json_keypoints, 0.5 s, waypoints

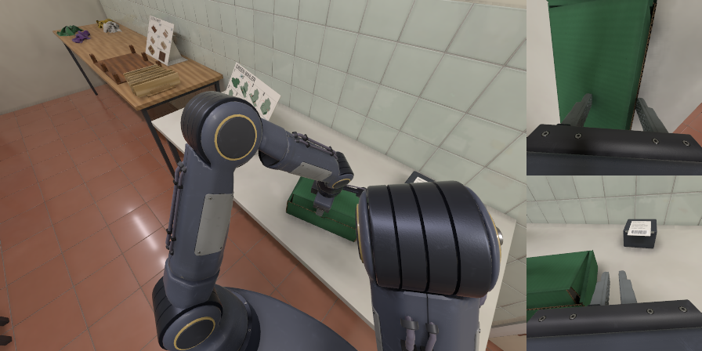R 459 -180 129, 92 -5 -40, -7 -100 -2, 14. L 492 20 106, 28 -1 -96, -96 3 -28, 70. Base. Camera 44 33 684, 61 28 -74, 42 -91 0
{"right": {"points": [349.0, -173.3, 177.1, 459.9, -162.6, 129.5, 457.7, -196.6, 128.8]}, "left": {"points": [458.1, 21.9, 220.9, 448.8, 21.8, 93.1, 534.8, 18.8, 118.3]}, "base": [0.0, 0.0, 0.000]}

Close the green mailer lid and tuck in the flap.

{"right": {"points": [349.1, -173.4, 177.0, 460.1, -162.7, 129.3, 457.8, -196.7, 128.7]}, "left": {"points": [474.3, 21.0, 210.4, 434.1, 21.9, 85.8, 538.1, 18.4, 96.1]}}
